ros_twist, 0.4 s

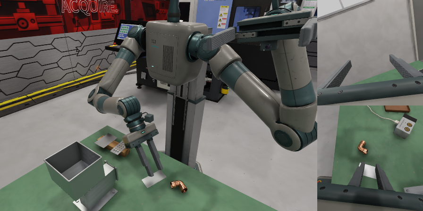R 465 286 52, 4 57 -82, 100 -7 0, 35. L 474 518 547, 99 7 -7, 6 -98 -19, 128. Camera 810 624 593, -64 -60 -48, -69 72 1

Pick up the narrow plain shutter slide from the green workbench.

right_twist: {linear: {x: 0.000, y: -0.001, z: -0.060}, angular: {x: 0.00, y: 0.00, z: -0.01}}
right_gripper: {position: 0.035}
left_twist: {linear: {x: 0.000, y: 0.000, z: 0.000}, angular: {x: 0.00, y: 0.00, z: 0.00}}
left_gripper: {position: 0.128}
